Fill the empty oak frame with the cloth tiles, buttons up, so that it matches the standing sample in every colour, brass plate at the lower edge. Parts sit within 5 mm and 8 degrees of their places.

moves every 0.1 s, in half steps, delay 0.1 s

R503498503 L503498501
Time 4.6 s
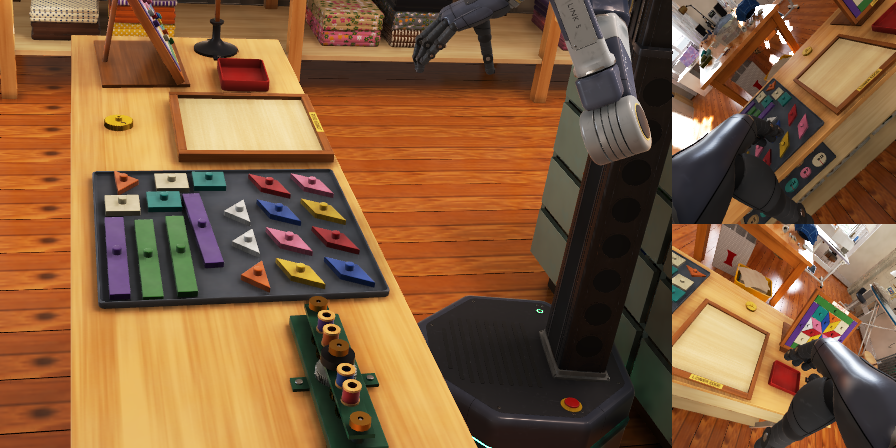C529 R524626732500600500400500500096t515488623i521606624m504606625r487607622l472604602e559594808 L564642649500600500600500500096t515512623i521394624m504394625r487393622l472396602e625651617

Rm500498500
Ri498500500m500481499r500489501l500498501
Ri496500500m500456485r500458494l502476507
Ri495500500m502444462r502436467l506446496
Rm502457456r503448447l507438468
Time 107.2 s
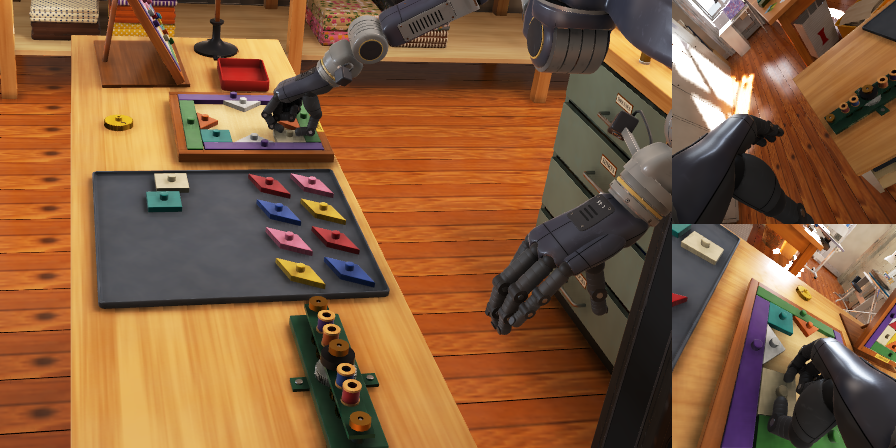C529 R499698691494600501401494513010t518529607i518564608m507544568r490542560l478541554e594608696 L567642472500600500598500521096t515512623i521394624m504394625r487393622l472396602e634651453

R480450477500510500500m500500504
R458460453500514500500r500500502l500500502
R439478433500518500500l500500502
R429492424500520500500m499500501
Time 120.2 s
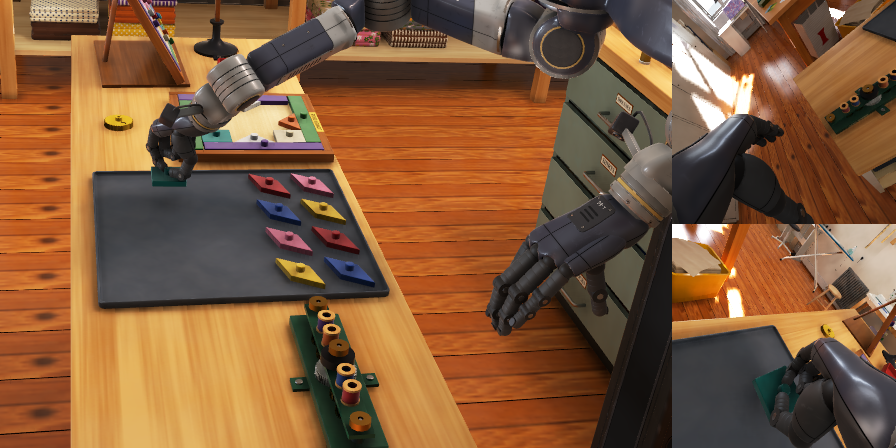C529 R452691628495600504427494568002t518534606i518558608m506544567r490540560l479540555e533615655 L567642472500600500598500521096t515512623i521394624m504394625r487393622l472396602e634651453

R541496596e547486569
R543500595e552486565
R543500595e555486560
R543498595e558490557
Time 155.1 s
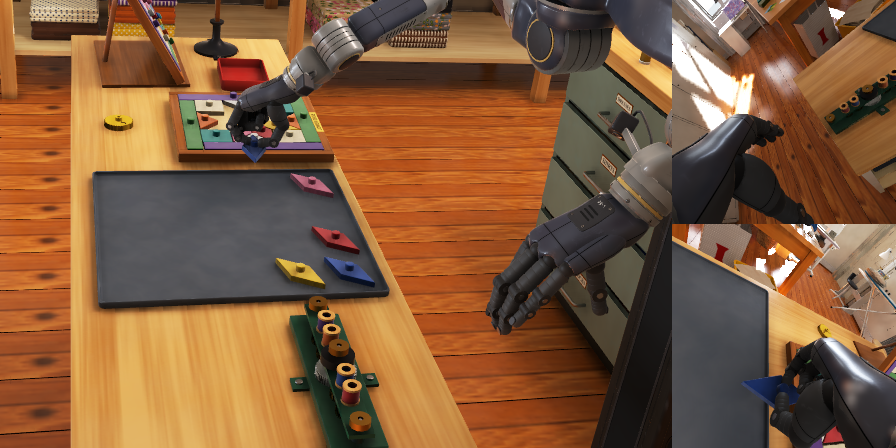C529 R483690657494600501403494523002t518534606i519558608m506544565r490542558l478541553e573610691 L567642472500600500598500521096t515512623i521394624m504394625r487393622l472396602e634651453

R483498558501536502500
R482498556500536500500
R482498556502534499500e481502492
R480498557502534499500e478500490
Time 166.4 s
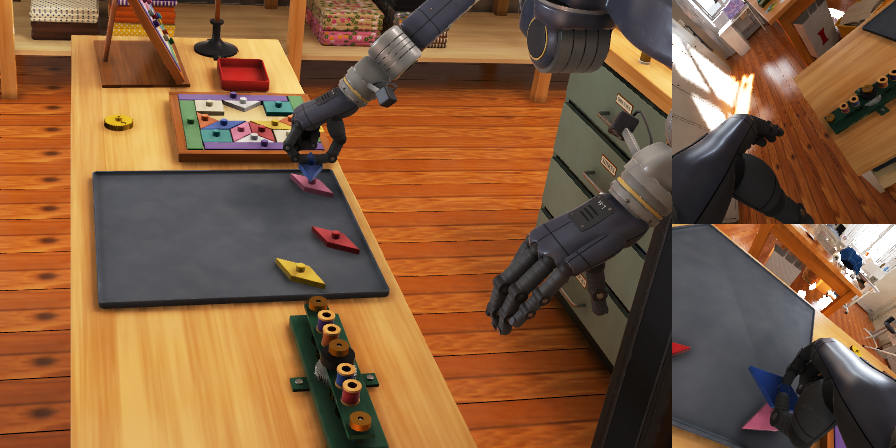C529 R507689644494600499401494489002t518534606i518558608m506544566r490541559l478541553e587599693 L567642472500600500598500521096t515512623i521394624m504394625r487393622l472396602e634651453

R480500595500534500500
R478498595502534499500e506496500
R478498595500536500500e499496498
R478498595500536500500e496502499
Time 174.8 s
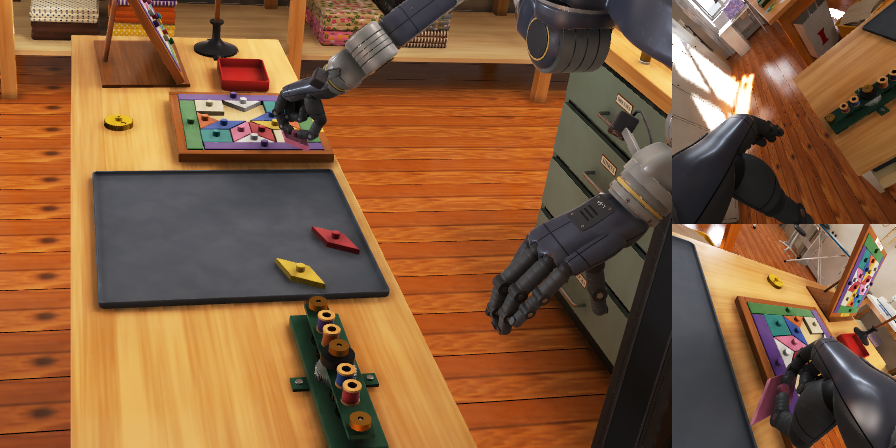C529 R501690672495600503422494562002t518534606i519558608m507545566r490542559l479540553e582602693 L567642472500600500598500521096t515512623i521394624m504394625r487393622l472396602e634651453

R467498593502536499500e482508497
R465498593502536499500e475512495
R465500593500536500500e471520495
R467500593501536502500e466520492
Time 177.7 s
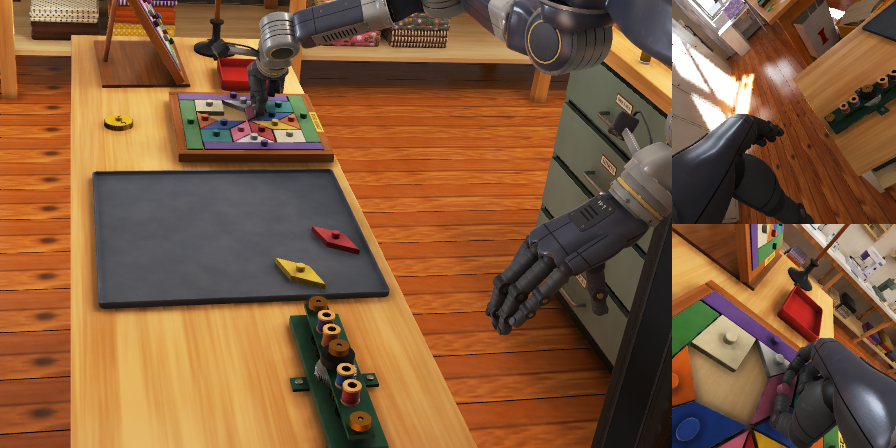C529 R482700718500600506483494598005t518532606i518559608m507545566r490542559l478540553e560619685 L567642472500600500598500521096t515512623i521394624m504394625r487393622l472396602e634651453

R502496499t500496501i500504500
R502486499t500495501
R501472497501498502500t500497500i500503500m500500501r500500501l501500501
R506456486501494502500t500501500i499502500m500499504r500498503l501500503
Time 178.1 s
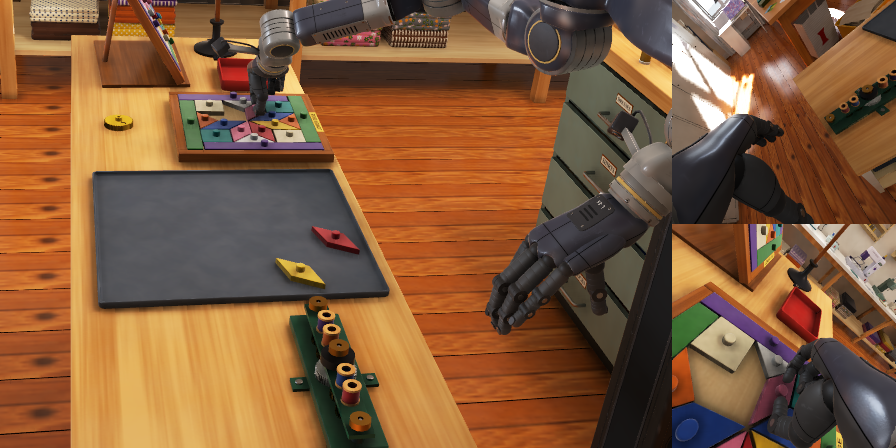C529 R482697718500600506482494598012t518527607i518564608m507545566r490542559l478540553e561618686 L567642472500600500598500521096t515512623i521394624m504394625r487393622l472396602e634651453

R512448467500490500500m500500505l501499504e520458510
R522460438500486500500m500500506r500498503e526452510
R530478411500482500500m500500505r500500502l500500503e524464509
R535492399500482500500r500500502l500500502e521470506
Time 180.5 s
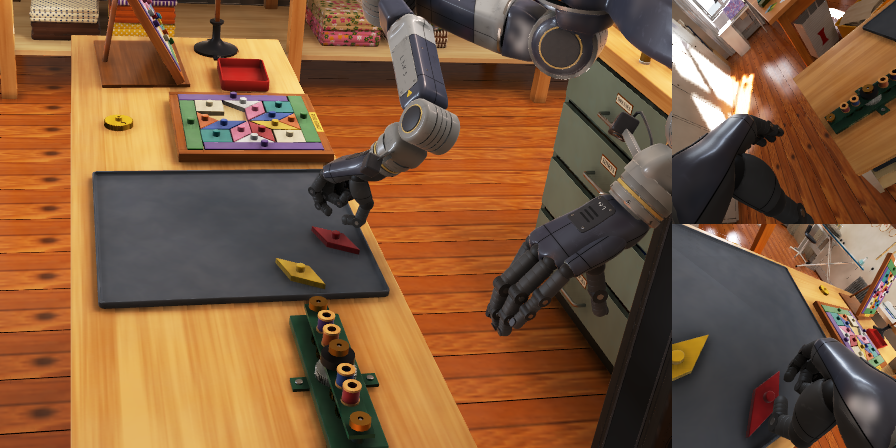C529 R520696603495600504417493556010t518530607i517565608m507544574r490540566l479539559e534617656 L567642472500600500598500521096t515512623i521394624m504394625r487393622l472396602e634651453

hold
hold
hold
R501512502e498500494
R501526502
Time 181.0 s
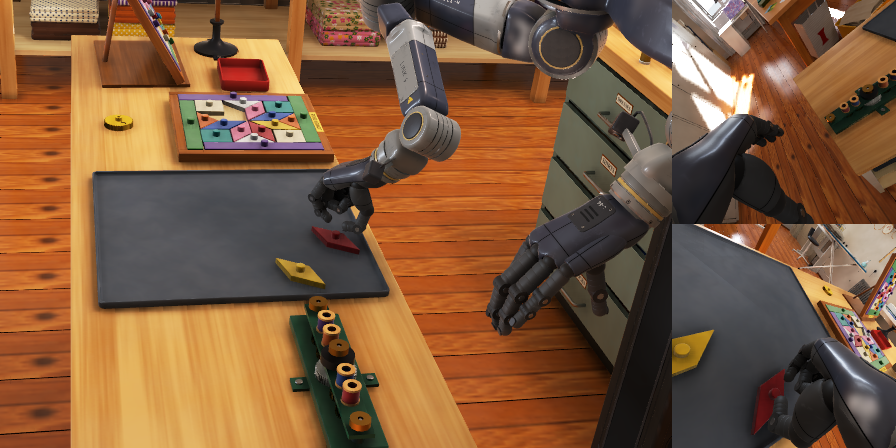C529 R520697603495600504417493556010t518530607i517565608m507544574r490540566l479539559e534618656 L567642472500600500598500521096t515512623i521394624m504394625r487393622l472396602e634651453

R501526502
R501518502
R503510501
hold
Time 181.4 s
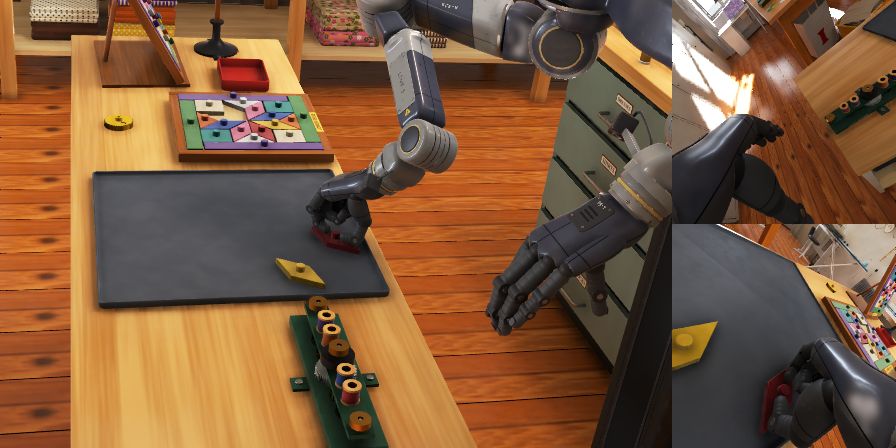C529 R519702603495600504417493556010t517530606i517565608m507544574r490540566l479539559e533620655 L567642472500600500598500521096t515512623i521394624m504394625r487393622l472396602e634651453

hold
R501502502t500503500i501495499
Rt500504501i501494500
hold
Ri500495500
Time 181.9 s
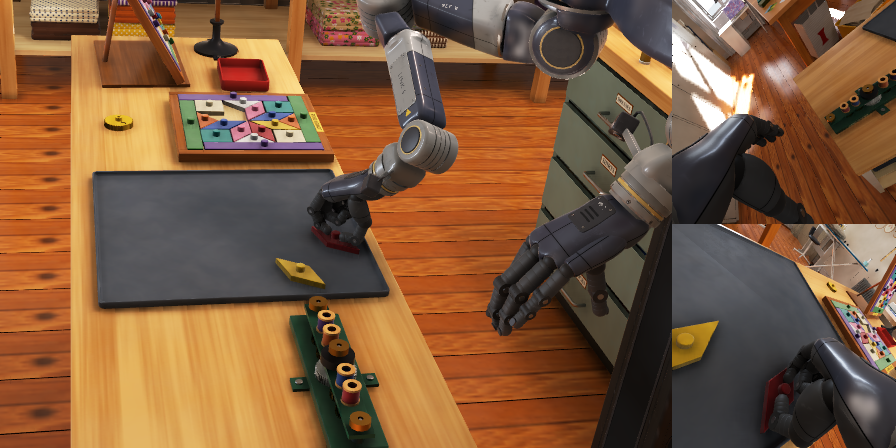C529 R520702603495600503417494556005t517532606i518561608m507544574r490540566l479539559e533621655 L567642472500600500598500521096t515512623i521394624m504394625r487393622l472396602e634651453

Ri500499499
Rt500499499i500498498
R501500504t501500499i501497498m500500497r500500497l500500498
R501488502l501500497
R501472504t500502499i500496499m500500497
R499454509t500503499m500500497r500500497l501501498e507466515 Le502500499
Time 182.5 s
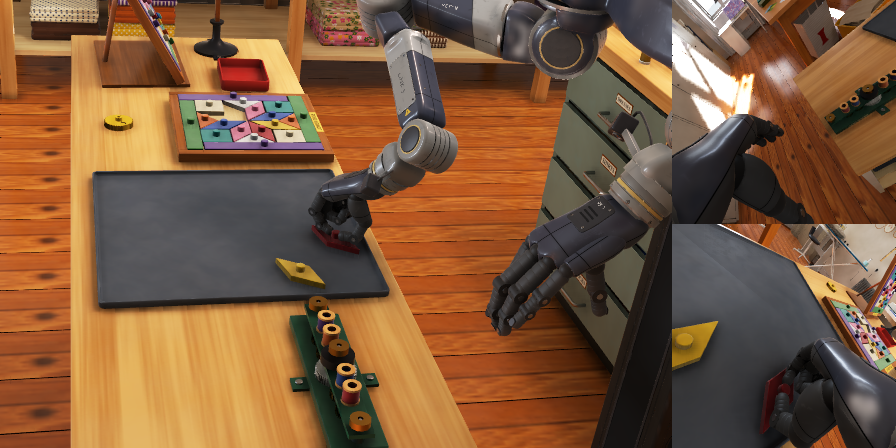C529 R519701603495600504417494556003t518533606i519558607m507544572r490540564l479539558e533620655 L567642472500600500598500521096t515512623i521394624m504394625r487393622l472396602e634651453

R494444521500502500500i500496499m500500497l500500498e515452527
R482454550500504500500m500500497r500500497l500500498e534452554
R470472577500506500500m500500497r499501497l500500498e552460572
R465486593500506500500m500500497e564462574
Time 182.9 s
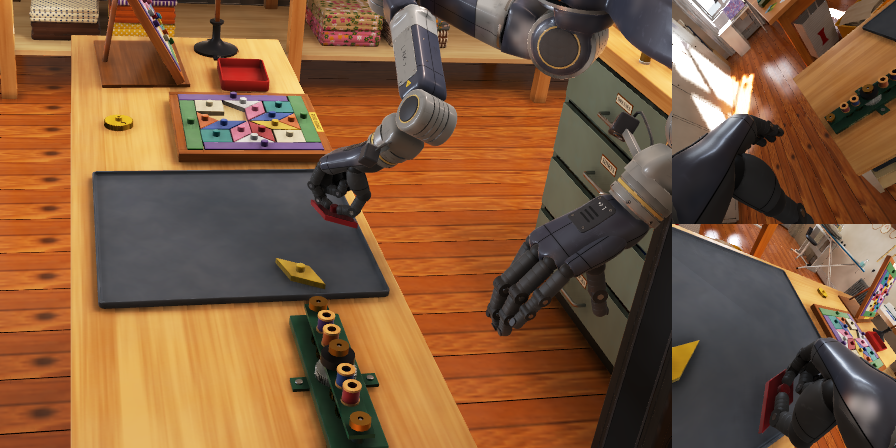C529 R517691608495600504418494557002t518534606i518558608m507544568r491540561l479539555e537611662 L567642472500600500598500521096t515512623i521394624m504394625r487393622l472396602e634651453

R462496598500506500500e566466567
R461498596500506500500r500501499l500501499e564472557
R461498596500506500500e564478549
R461500596500506500500e559482540
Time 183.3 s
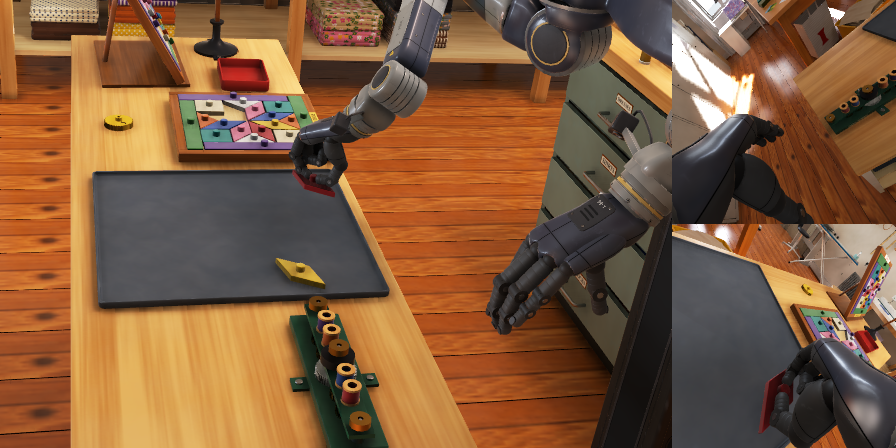C529 R509689629495600504421494561002t518534606i518558608m507544565r490541559l479540553e551604677 L567642472500600500598500521096t515512623i521394624m504394625r487393622l472396602e635651453

R461500596500506500500e555484535
R462498598501508502500e549486528
R464498598501508502500e540490521
R463498596501506502500e532494515
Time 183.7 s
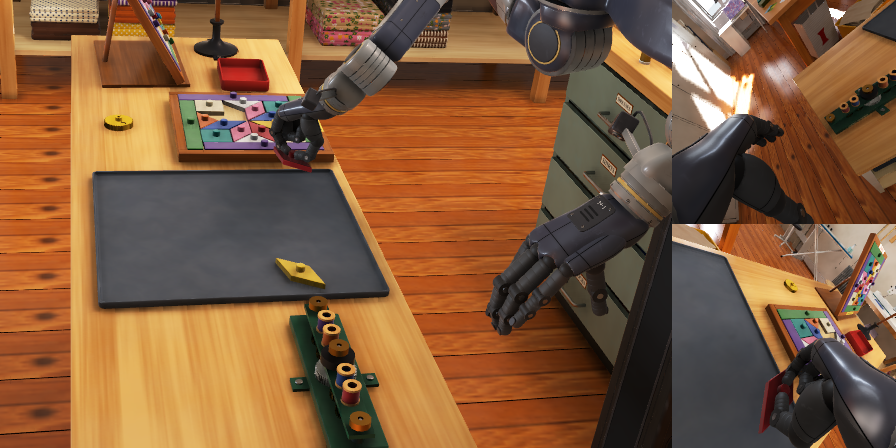C529 R500690650496600504424494565002t518534606i518558608m507544565r490542558l478541553e564600685 L567642472500600500598500521096t515512623i521394624m504394625r487393622l472396602e634651453

R463498594500506500500e525498511
R461498596500506500500e520504510
R461498596501506502500e513502506
R463498596501508502500e506508504
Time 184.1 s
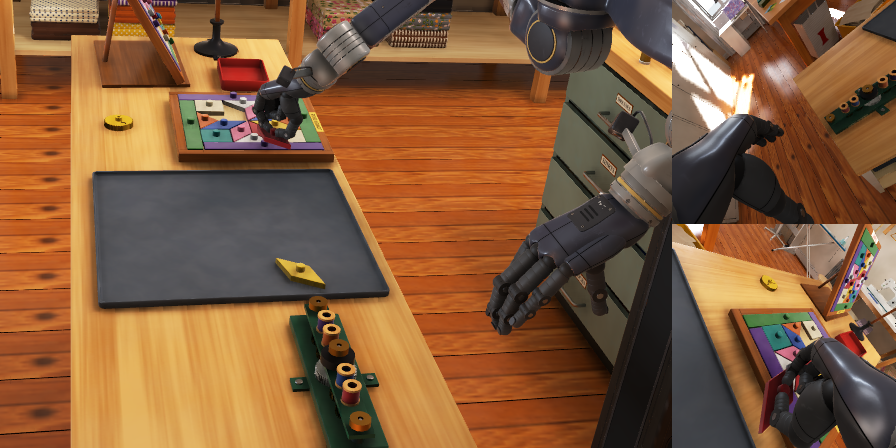C529 R491689671496600504427494568002t518534606i518558608m507544565r490542558l478541553e570600688 L567642472500600500598500521096t515512623i521394624m504394625r487393622l472396602e634651453

R463498596501508502500e501514504
R463498596501506502500e494518502
R463500596500506500500e489518499
R462498592500506500500
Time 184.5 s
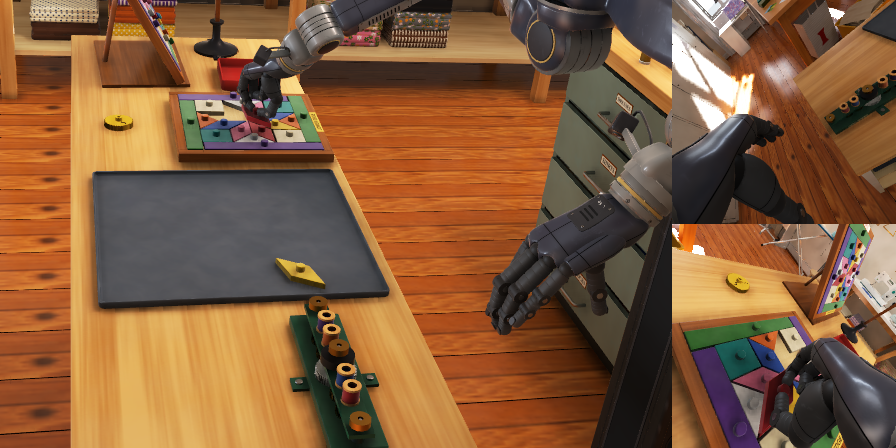C529 R482690693496600504431494572002t518534606i518558608m507544565r490542558l478541553e570602689 L567642472500600500598500521096t515512623i521394624m504394625r487393622l472396602e634651453

R464500585501506502500
R471508572501508502500
R478516557501508502500
R486520534e476524491
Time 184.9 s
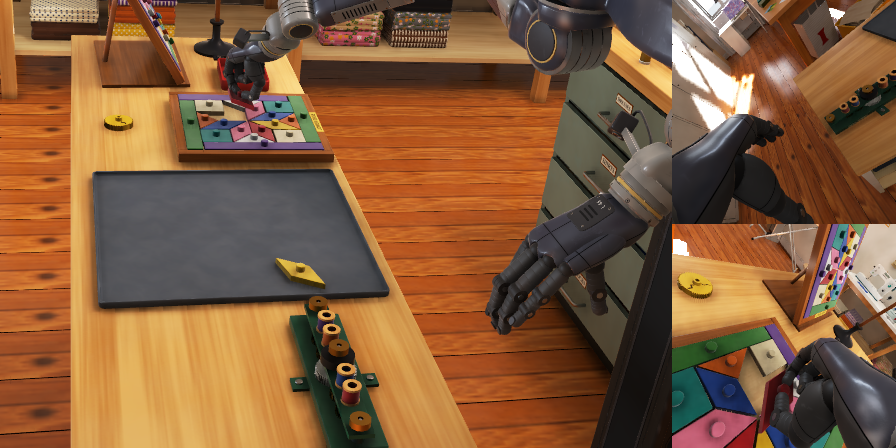C529 R474691713496600504435495576002t518534606i518558608m507544565r490542558l478541553e565611688 L567642472500600500598500521096t515512623i521394624m504394625r487393622l472396602e634651453

R494522514e483516493
R499514503
R504504501502502499500
hold
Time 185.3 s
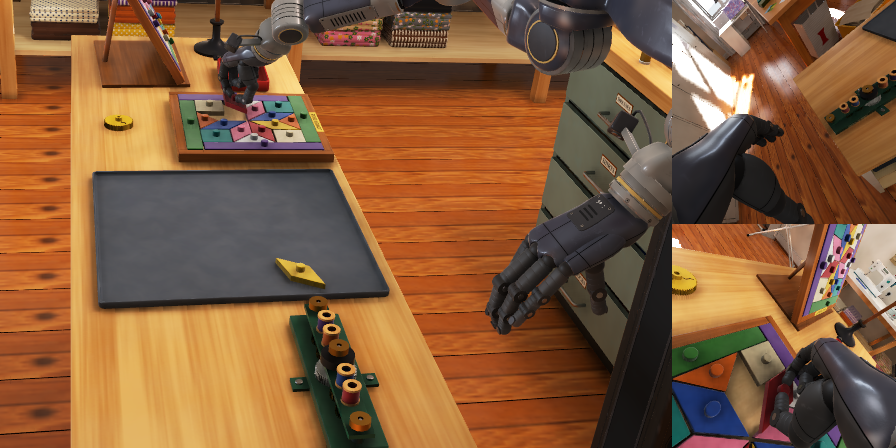C529 R472695716496600504436494576002t518534606i518558608m507544565r490542558l478541553e563614687 L567642472500600500598500521096t515512623i521394624m504394625r487393622l472396602e634651453

hold
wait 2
R501498497
hold
hold
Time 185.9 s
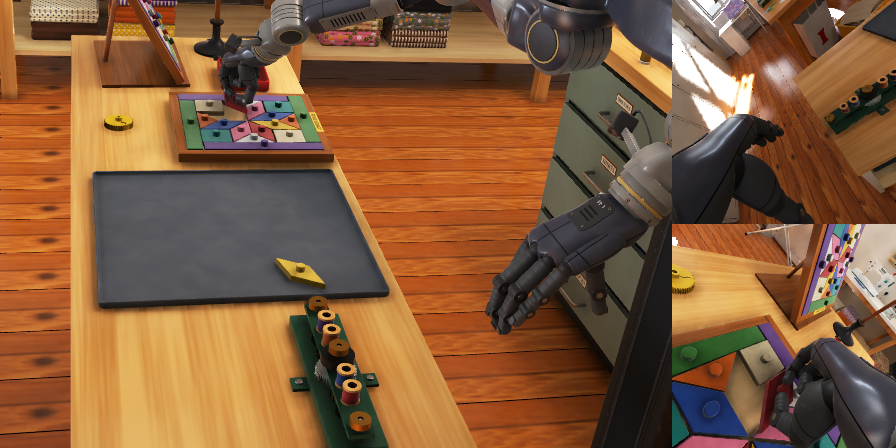C529 R472695716496600505436494577002t518534606i518558608m507544565r490542558l478541553e563613687 L567642472500600500598500521096t515512623i521394624m504394625r487393622l472396602e634651453

R502496499
hold
hold
R503506497498498501500
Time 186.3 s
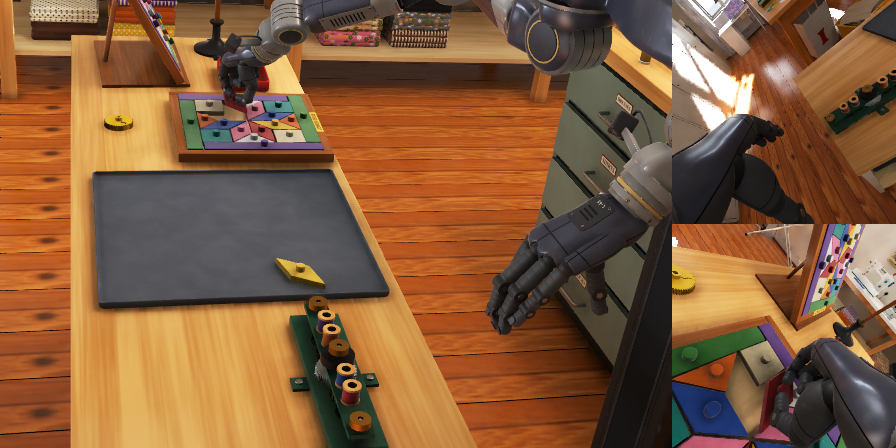C529 R472695716496600505436494577002t518534606i518558608m507544565r490542558l478541553e563613687 L567642472500600500598500521096t515512623i521394624m504394625r487393622l472396602e634651453

R503512497499494503500
R503512497
R502510499t499503498i501496498
R501510497
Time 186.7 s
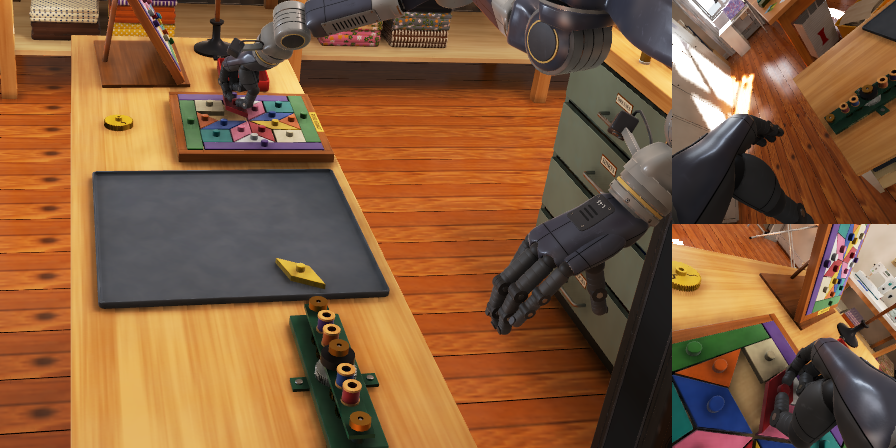C529 R472697716495600504434494575002t518534606i518558608m507544565r490542558l478541553e564615687 L567642472500600500598500521096t515512623i521394624m504394625r487393622l472396602e634651453

R502510499
R503510501500498500500
R501506502500496500500
R501502502500496500500
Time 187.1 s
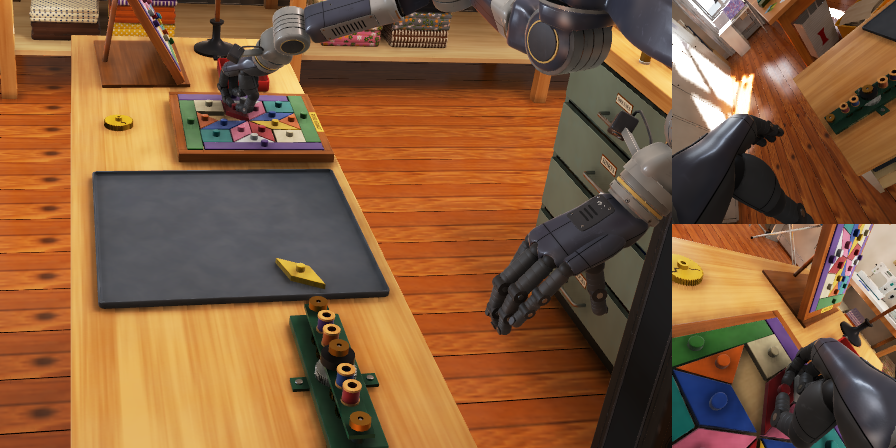C529 R472700716495600504433494574002t517534606i519558608m507544565r490542558l478541553e564617687 L567642472500600500598500521096t515512623i521394624m504394625r487393622l472396602e634651453

hold
hold
hold
Rt500501499i500498499
Rt500499500i500499500
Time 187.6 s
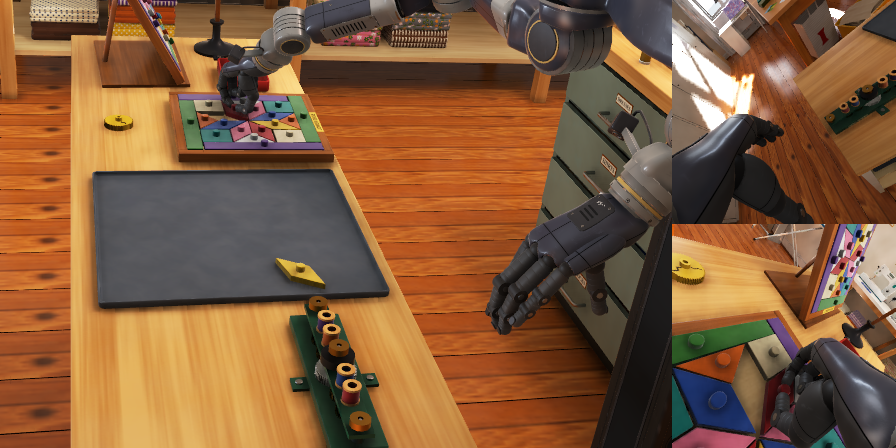C529 R472700716496600504433494574002t517534606i518558608m507544565r490542558l478541553e564617687 L567642472500600500598500521096t515512623i521394624m504394625r487393622l472396602e634651453

Rt500498500i500501500
Rt500497500i500503500
hold
hold
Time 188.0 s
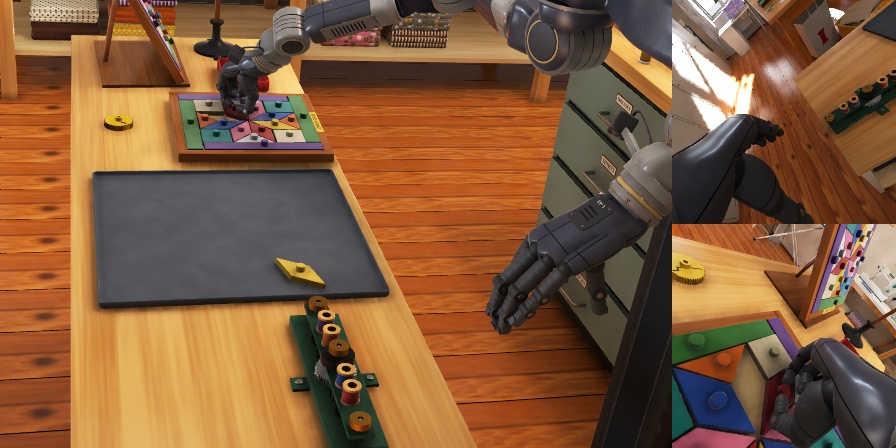C529 R472700716496600504433494574006t517531606i518560608m507544565r490542558l478541553e564617687 L567642472500600500598500521096t515512623i521394624m504394625r487393622l472396602e634651453

R502492499t500498500i499504499m500500504r500499503l500499502
R502480499m500500506r500498503l501498503
R505464490m500500506r500497504l501498503
R507450477500502500500i500501500m499500505r500498503l501499503e509458501
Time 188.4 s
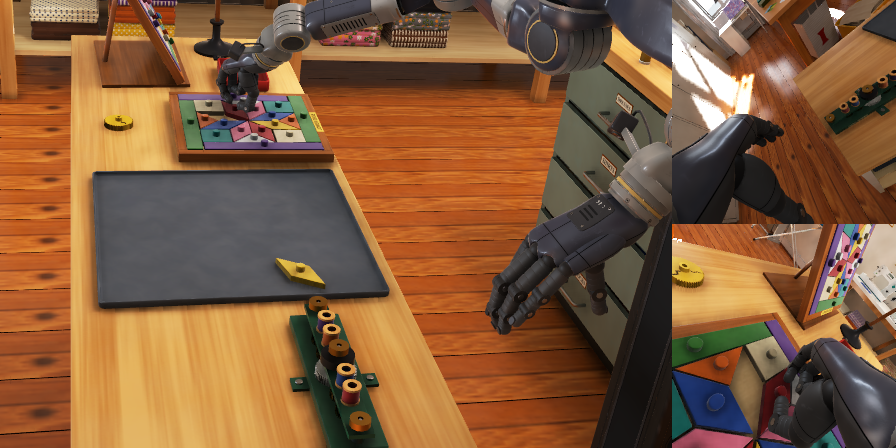C529 R472696716496600504433494574010t517529606i518564607m507544571r490540561l479539556e565615688 L567642472500600500598500521096t515512623i521394624m504394625r487393622l472396602e634651453

R514452451500504500500r500500502l500500502e508450499
R521468420500504500500r500500502l500500502e508454498
R525486402500504500500m500500501e500462494
R527496395500504500500r500500502l500500502e491472490
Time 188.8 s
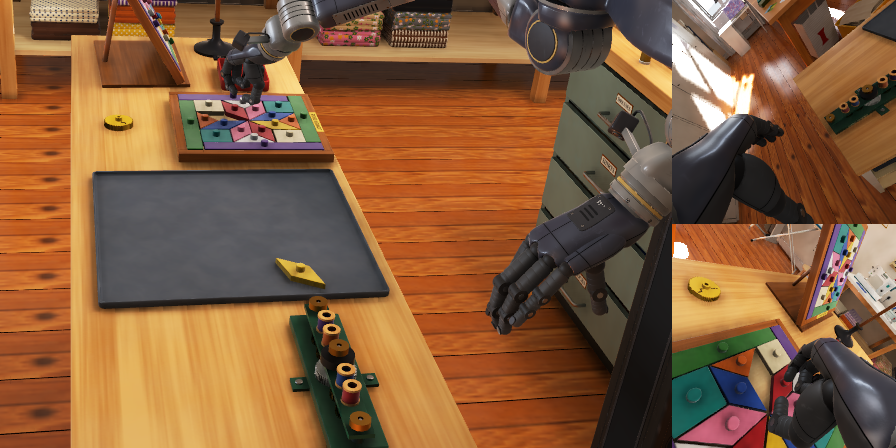C529 R475689703495600505435493575010t517529606i518565607m506544573r490539564l479539558e566606688 L567642472500600500598500521096t515512623i521394624m504394625r487393622l472396602e634651453

R527498393499504498500e486480488
R527500393499504498500r500501501e478486484
R527500393500504500500r500501501e473490481
R527498393500506500500
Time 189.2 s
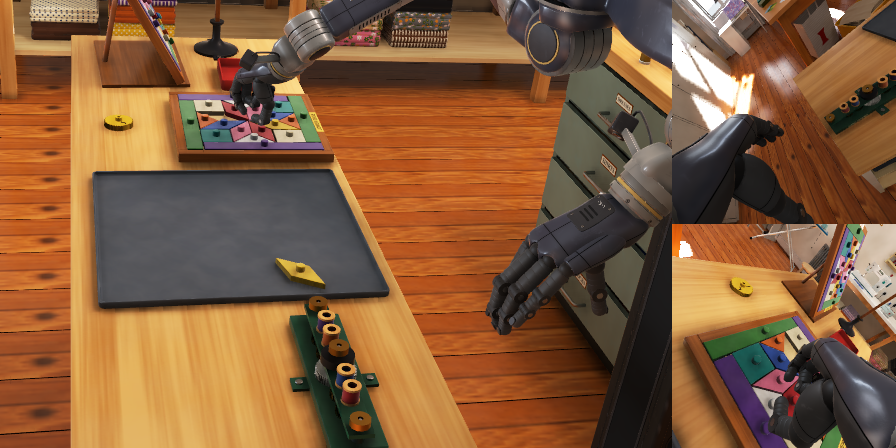C529 R481689680496600505437493577010t517529606i518565607m506543574r490540565l478539559e564601685 L567642472500600500598500521096t515512623i521394624m504394625r487393622l472396602e634651452

R527500393e468520485
R527500393499504498500e465526484
R527500395497504499500e455518470
R527500395499504498500e447512460
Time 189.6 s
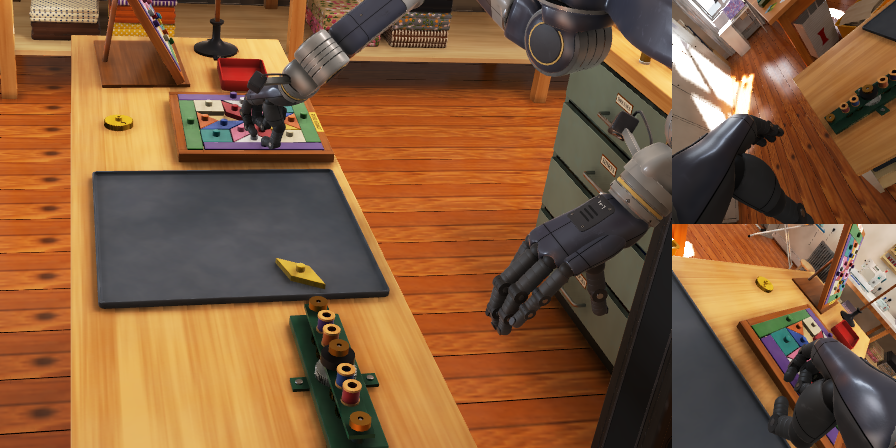C529 R488689653496600505440494580010t517529606i518565607m506543574r490540566l479539560e555604680 L567642472500600500598500521096t515512623i521394624m504394625r487393622l472396602e634651453

R527500393500504500500e443516453
R527500393500504500500e444514449
R527500395499504498500e444516442
R527500395499506498500e443522434
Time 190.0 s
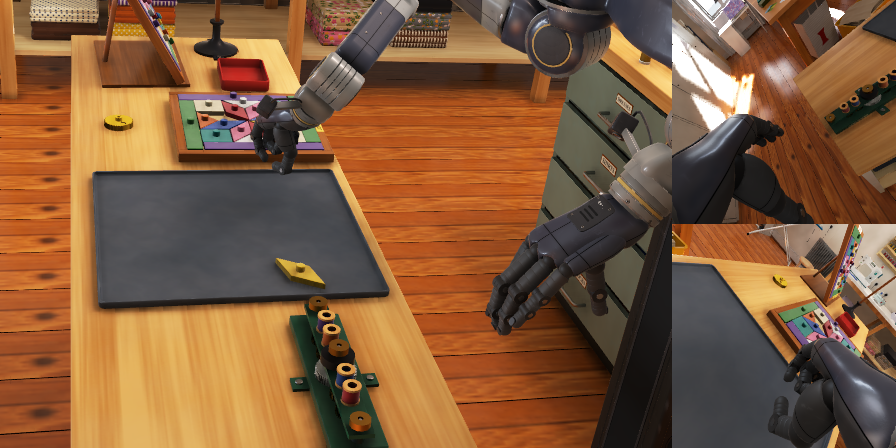C529 R493689630496600505443494582010t517529606i518565607m506543574r490540566l479539560e542607668 L567642472500600500598500521096t515512623i521394624m504394625r487393622l472396602e634651453

R527498395e444512423
R527500395500504500500e449508418
R527500395500504500500e454514410
R527500395500504500500e461522412
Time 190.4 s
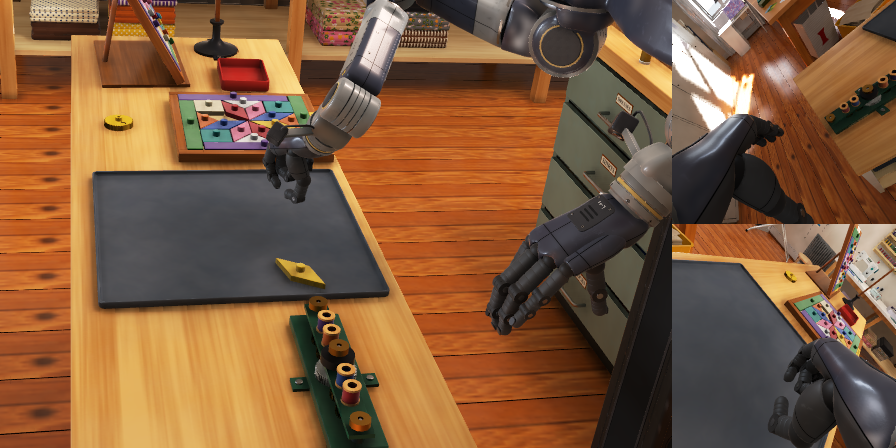C529 R498689609496600506446493584010t517529606i518565607m506543574r490540566l479539560e534609655 L567642472500600500598500521096t515512623i521394624m504394625r487393622l472396602e635651453

R525498395499504498500e468522407
R526500397497506499500e475524407
R525508408e483528413
R520520424500504500500e490526421
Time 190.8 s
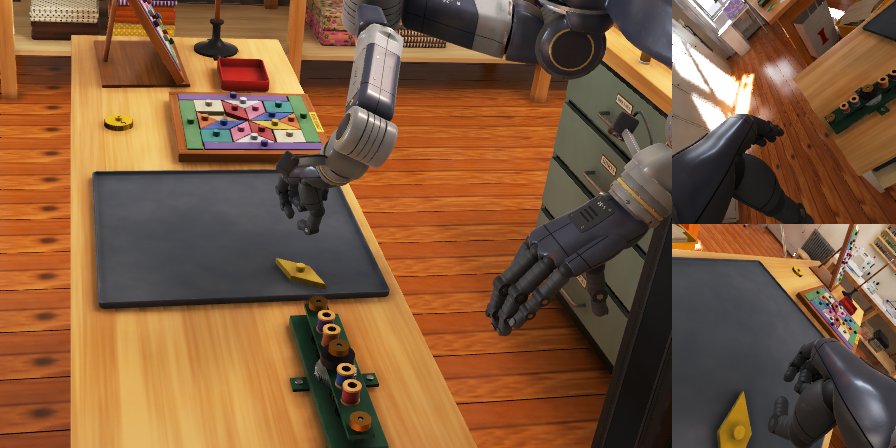C529 R504689586497600505449494586010t517529606i518565607m506543574r490540566l479539560e526614635 L567642472500600500598500521096t515512623i521394624m504394625r487393622l472396602e634651453

R515530449500504500500
R507532475
R502526493498502501500
hold
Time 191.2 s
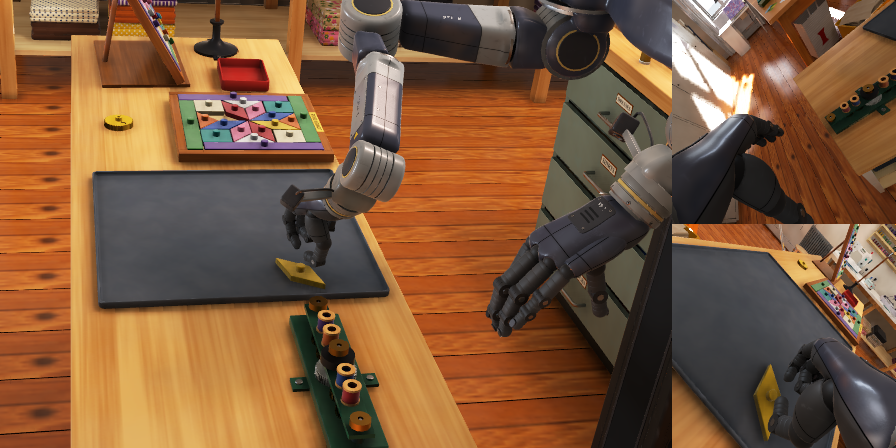C529 R506696576497600506451494587010t517529606i518565607m506543574r490540566l479539560e525621622 L567642472500600500598500521096t515512623i521394624m504394625r487393622l472396602e635651453

hold
R503498501
hold
R501508502
R501520504
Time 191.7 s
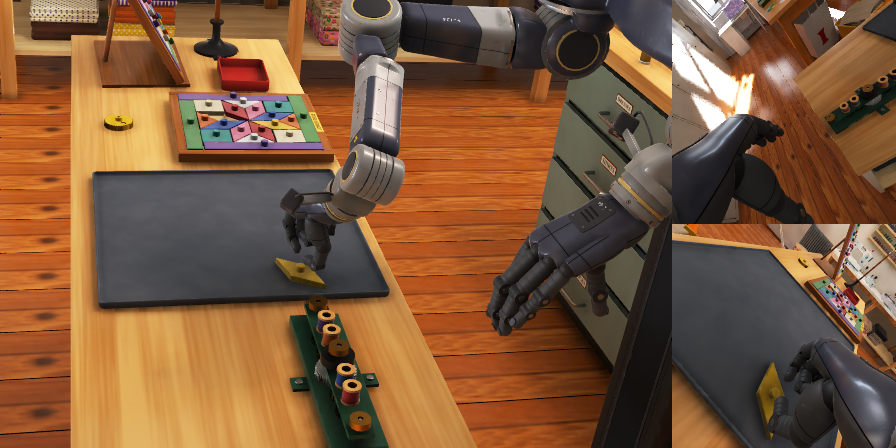C529 R506696576497600505451494587010t517529606i518565607m506543574r490540566l479539560e525621622 L567642472500600500598500521096t515512623i521394624m504394625r487393622l472396602e635651453

R501526504
R501522504
R501514502
hold
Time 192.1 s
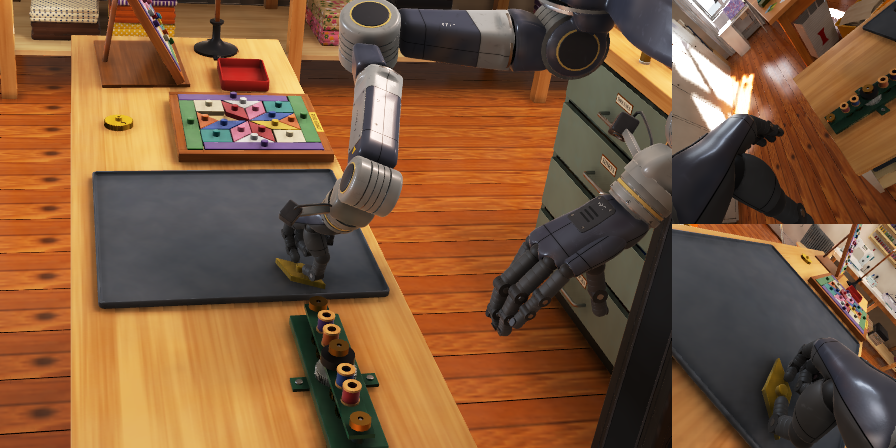C529 R506701576497600505451494587010t517529606i518565607m506543574r490540566l479539560e525624621 L567642472500600500598500521096t515512623i521394624m504394625r487393622l472396602e635651453

R503500501
Rt500504500i500496500
Ri500495500
hold
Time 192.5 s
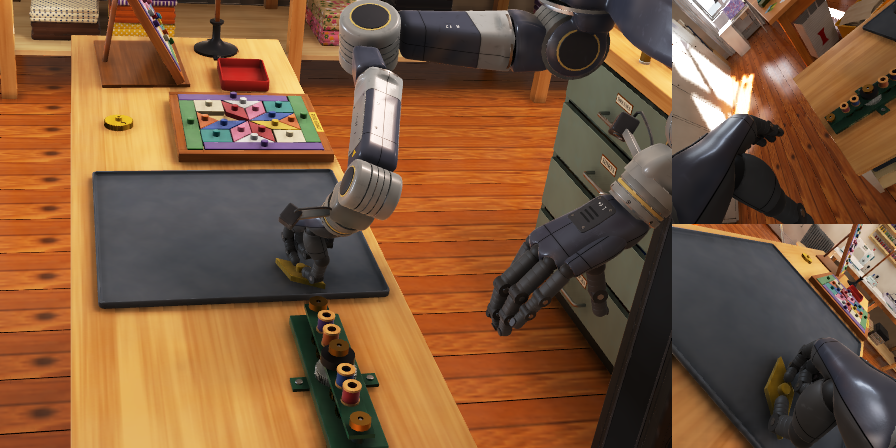C529 R506702576497600505451494587008t517531606i518563608m506543574r490540566l479539560e525625621 L567642472500600500598500521096t515512623i521394624m504394625r487393622l472396602e635651453

Rt500503500i500495500
Rt500502501i500495500
Ri500499500
Rt500499500i500499499r500500499
Rt501500498i501497497m500500497r500500497l501501498
hold
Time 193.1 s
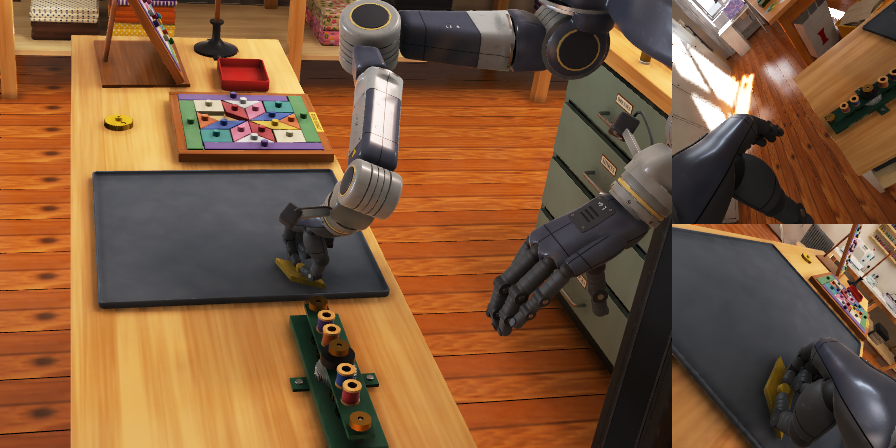C529 R506702576497600505451494587003t517534607i518560608m506543574r490540566l479539560e525624621 L567642472500600500598500521096t515512623i521394624m504394625r487393622l472396602e635651453

R501486504t501503499i501496499m500500497r500500497l501500497e499488496
R501470504m500500497r500500497l500500498
R497452511500498500500m500500497r500500497l500500498
R495444525500496500500m500500497r500500497l500500498
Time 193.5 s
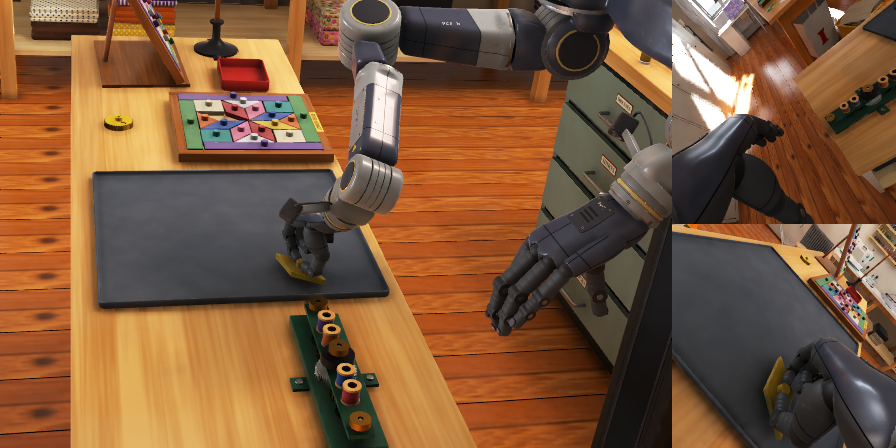C529 R506698576497600505451494587002t518533606i519558608m506544569r490540562l479539556e525621623 L567642472500600500598500521096t515512623i521394624m504394625r487393622l472396602e635651453

R486454555500494500500t500504499i500496499m500500497r500501498l500501498e504458558
R477472585500492500500
R471488600500490500500
R470496604500490500500i501496498m500501499r499501499l500501499e525476593
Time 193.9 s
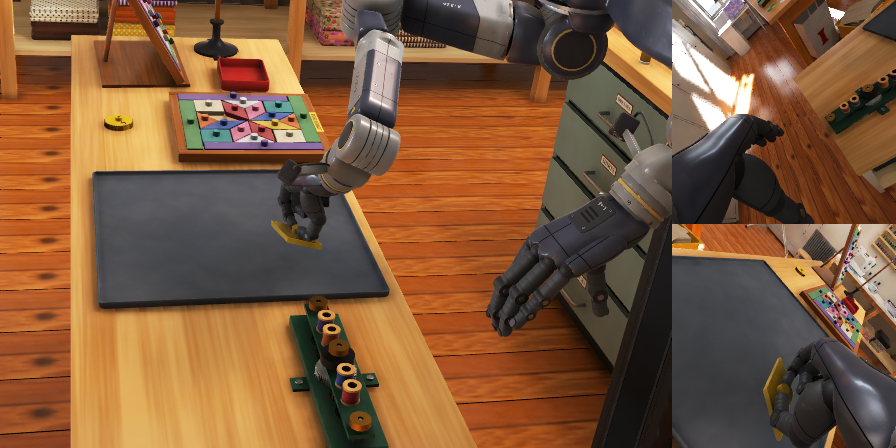C529 R503690587497600505447494585002t518534606i518558608m506544566r490541560l479540554e526614634 L567642471500600500598500521096t515512623i521394624m504394625r487393622l472396602e635651453

R472498603500490500500e532470586
R472498601500490500500e538474585
R472500601500490500500e543480581
R472500603501490502500e548480577
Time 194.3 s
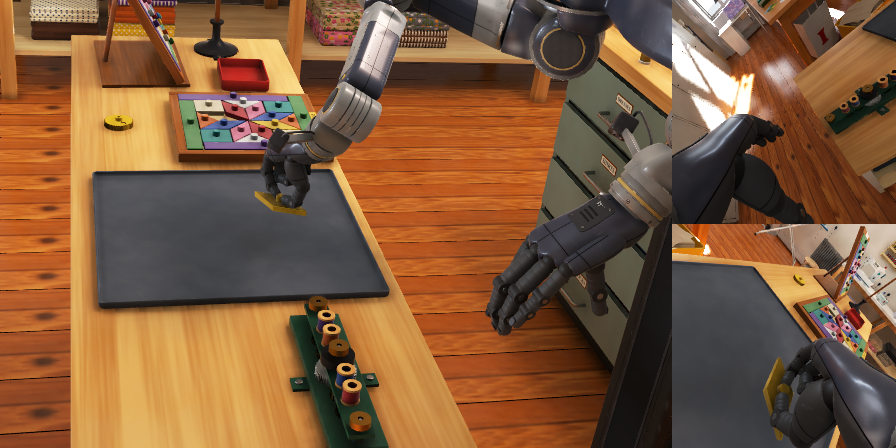C529 R496689609497600505441494580002t518534606i519558608m506544565r490541559l478541553e533609654 L567642472500600500598500521096t515512623i521394624m504394625r487393622l472396602e634651453

R472498603501490502500e552478572
R470498602500490500500e551482561
R472500601500490500500e554484558
R472498601501490502500e551488549
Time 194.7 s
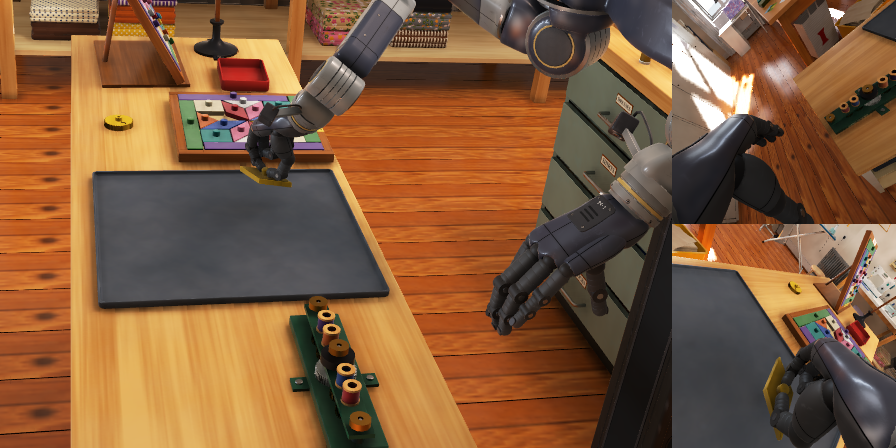C529 R489689632497600504434494575002t518534606i519558608m506544565r490541559l478541553e544604670 L567642472500600500598500521096t515512623i521394624m504394625r487393622l472396602e634651453

R472498601501490502500e549492543
R470498602501490502500e548494539
R472498603500490500500e547498535
R472498603500490500500e541502529
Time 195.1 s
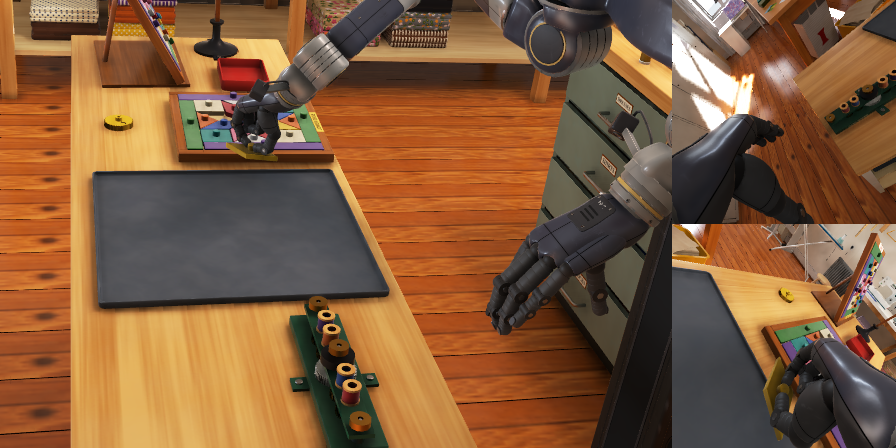C529 R482689657496600504428494569002t518534606i519558608m506544565r490541559l478541553e558602682 L567642472500600500598500521096t515512623i521394624m504394625r487393622l472396602e634651453

R472498601501490502500e532502521
R471498600501490502500e526504517
R471498600500490500500e521510514
R473498601500490500500e514518512
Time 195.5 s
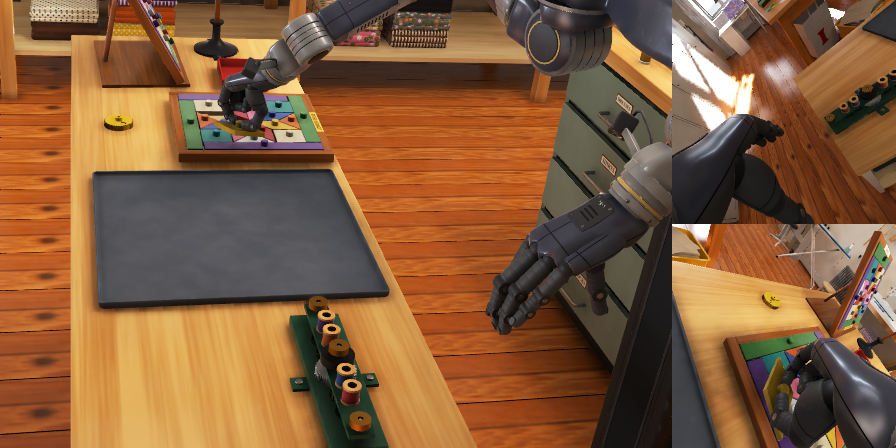C529 R476689677496600504423494564002t518534606i519558608m506544565r490541559l478541553e563603685 L567642472500600500598500521096t515512623i521394624m504394625r487393622l472396602e634651453

R473500599501490502500e509522510
R473500595501490502500
R477508581501490502500
R484514562501490502500
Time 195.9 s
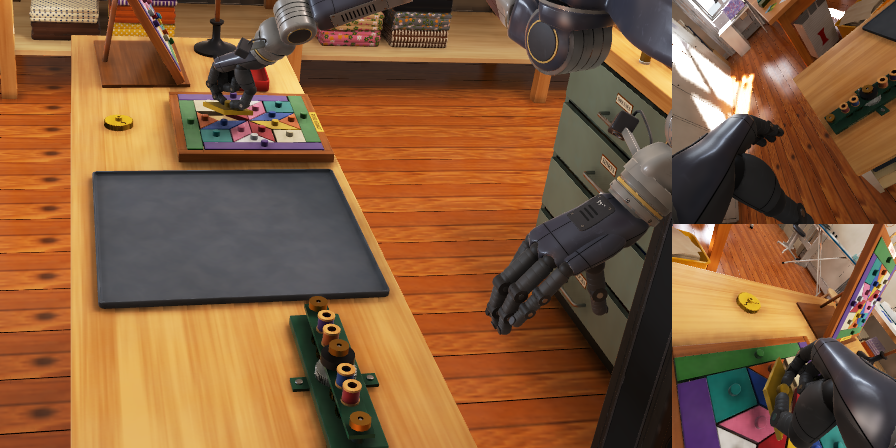C529 R469690699496600503419494558002t518534606i519558608m506544565r490541559l478541553e565608687 L567642472500600500598500521096t515512623i521394624m504394625r487393622l472396602e634651453

R491522537500492500500
R497522516
R499514504
hold
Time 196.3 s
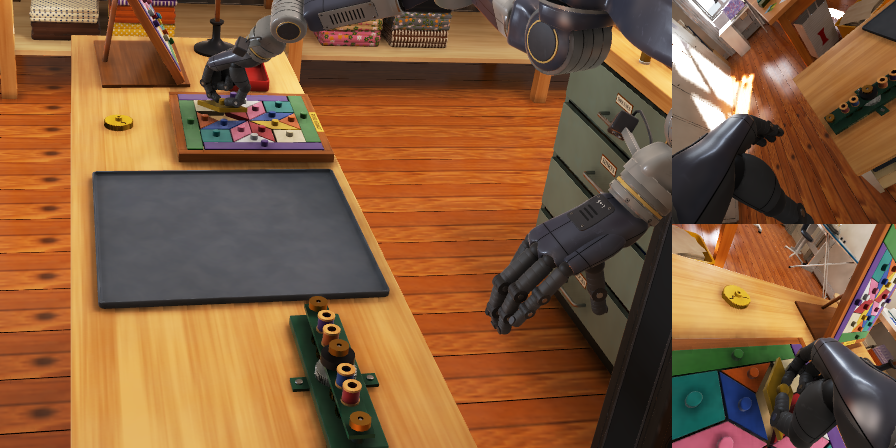C529 R466695708495600503416495554002t518534606i519558608m506544565r490541559l478541553e564616688 L567642472500600500598500521096t515512623i521394624m504394625r487393622l472396602e634651453

hold
hold
R503504497501500502500
R505510496501502502500
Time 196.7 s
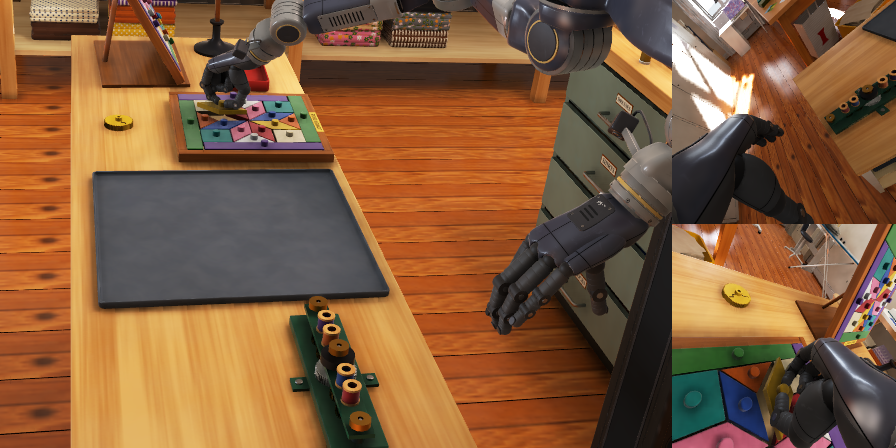C529 R466695708495600503416494554002t518534606i519558608m506544565r490541559l478541553e564616687 L567642472500600500598500521096t515512623i521394624m504394625r487393622l472396602e634651453

R506512498
R502510499e494502496
R502510499e492502496
R502510499
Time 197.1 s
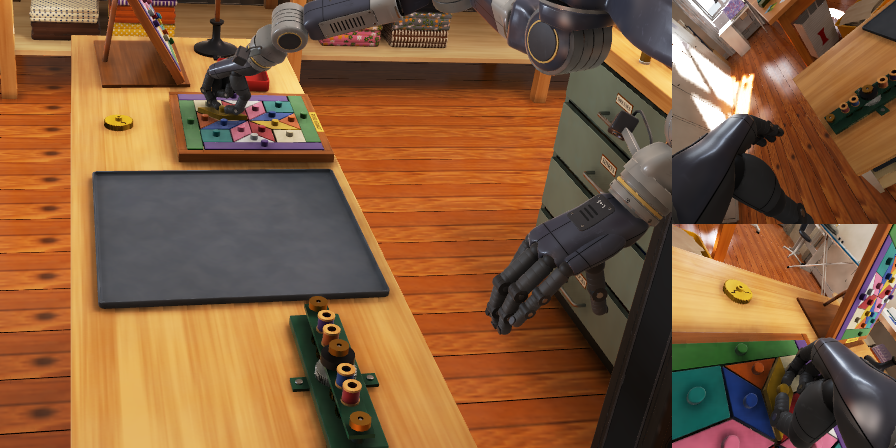C529 R466698708494600503416494554002t518534606i519558608m506544565r490541559l478541553e564617687 L567642472500600500598500521096t515512623i521394624m504394625r487393622l472396602e634651453

R502510499
R502506499502498499500
R502502499
hold
